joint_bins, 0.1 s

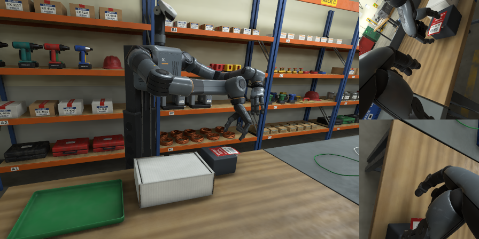R joints 60 44 -67 101 54 -87 41, 569 -106 125, -30 -38 -88, 86 29 -42, 42, tips 17 7 124, 27 87 125, 6 43 75, -13 40 66. L joints 39 55 -33 104 88 -62 -43, 603 142 188, 20 -8 -98, -19 98 -11, 96, tips 17 13 122, 29 -106 123, 6 -107 125, -18 -107 121. Torso joints 740. Base. Camera 794 -958 439, -50 82 -29, 85 53 4

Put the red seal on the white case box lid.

138 113 122 97 135 120 113 66 128 132 128 128 126 128 128 128 128 128 128 128 128 128 128 128 128 128 128 255 128 128 128 128 128 128 128 128 128 128 128 128 128 128 128 128
